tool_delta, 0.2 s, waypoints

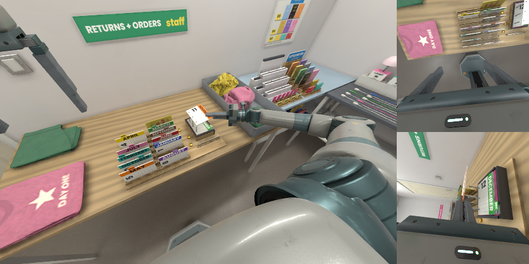R 54 509 578, -97 15 18, 16 99 3, 2. L -326 183 210, 0 100 0, 89 0 46, 128. Base. Camera 1463, 0 75 66, 100 0 0

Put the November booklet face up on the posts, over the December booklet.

R500514502500501502498 L500500500 B500500500
